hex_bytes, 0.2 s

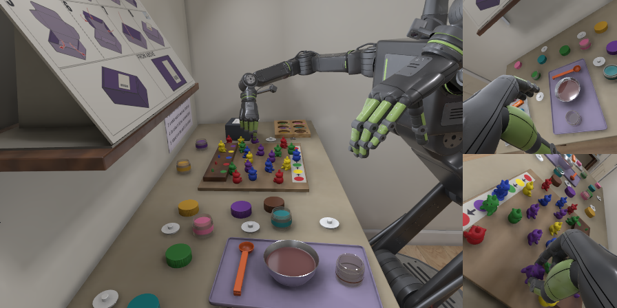R 67 396 1177, 0 100 1, -3 1 -100, 9, tips 15 29 124, 16 61 126, 7 44 68, -9 40 60, -21 39 54. L 248 185 478, 0 100 0, 99 0 15, 96, tips 15 12 123, 21 -106 124, 4 -106 125, -13 -107 122, -28 -104 102. Base. Camera 458, -2 37 93, 100 6 0

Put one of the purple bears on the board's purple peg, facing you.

67583D6C983B808B39FFF8037D98107F98178118008008007FA8067F37FD80F7F0800800800800800800000800800800800800800800800800800800800800800800800800800
